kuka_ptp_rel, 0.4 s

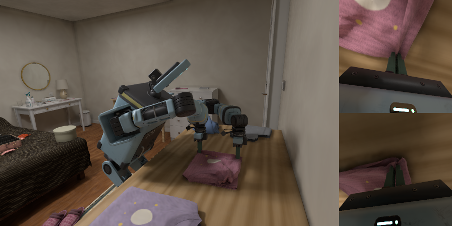R joints 142 -8 -114 98 -72 66 97, 380 86 823, 0 -6 -100, -1 100 -6, 5. L joints 121 18 -94 73 92 -83 -125, 605 82 825, 1 -6 -100, -1 100 -6, 4. Torso joints 332. Base. Camera 692 -963 1333, -42 87 -24, 90 43 -4

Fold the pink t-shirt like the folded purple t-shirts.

R: PTP_REL {A1 3.06, A2 -0.29, A3 2.27, A4 -1.32, A5 4.10, A6 6.11, A7 -1.62}
R: GRIP(0.0)
L: PTP_REL {A1 2.27, A2 1.32, A3 1.56, A4 1.11, A5 3.56, A6 0.40, A7 -0.44}
L: GRIP(0.6)
